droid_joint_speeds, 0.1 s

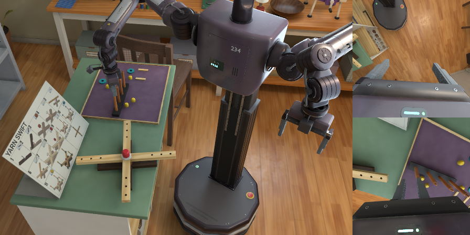R joints 73 112 -96 118 -68 -4 -49, 246 -493 989, 0 1 -100, -59 -81 -1, 27. L joints 15 140 3 124 -74 51 126, 330 359 1291, 0 0 -100, 0 100 0, 110. Torso joints 853. Base. Camera 1098 418 2084, -58 -38 -72, -56 83 1

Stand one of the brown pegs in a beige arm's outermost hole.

[-0.07, 0.08, -0.07, -0.07, 0.13, -0.01, -0.35, 0.76, -0.01, 0.00, 0.00, 0.00, 0.00, 0.00, 0.00, 0.00, 0.000, 0.000, 0.000, 0.00]
